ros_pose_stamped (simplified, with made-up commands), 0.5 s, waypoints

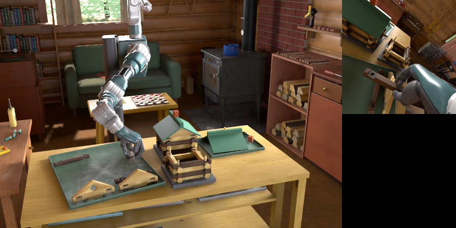R -7 -765 135, -3 1 -100, 100 0 -3, 17, tips 15 31 124, 24 63 125, 6 63 125, -10 43 56, -22 42 51. Base. Camera 9 -2160 810, 10 94 -34, 99 -11 -2
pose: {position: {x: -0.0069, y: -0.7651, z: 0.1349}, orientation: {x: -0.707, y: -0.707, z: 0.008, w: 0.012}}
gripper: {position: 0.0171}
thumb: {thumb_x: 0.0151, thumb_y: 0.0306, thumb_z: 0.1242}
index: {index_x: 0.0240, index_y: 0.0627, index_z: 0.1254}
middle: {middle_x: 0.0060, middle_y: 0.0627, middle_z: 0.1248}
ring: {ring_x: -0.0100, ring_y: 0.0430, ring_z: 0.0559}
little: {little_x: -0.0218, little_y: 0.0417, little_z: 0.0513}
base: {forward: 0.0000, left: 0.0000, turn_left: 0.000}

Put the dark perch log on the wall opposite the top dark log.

pose: {position: {x: 0.0809, y: -0.7483, z: 0.1404}, orientation: {x: -0.470, y: -0.882, z: 0.038, w: 0.024}}
gripper: {position: 0.0027}
thumb: {thumb_x: 0.0169, thumb_y: 0.0457, thumb_z: 0.1201}
index: {index_x: 0.0228, index_y: 0.0550, index_z: 0.1232}
middle: {middle_x: 0.0057, middle_y: 0.0552, middle_z: 0.1218}
ring: {ring_x: -0.0101, ring_y: 0.0432, ring_z: 0.0557}
little: {little_x: -0.0211, little_y: 0.0408, little_z: 0.0521}
base: {forward: 0.0000, left: 0.0001, turn_left: 0.000}
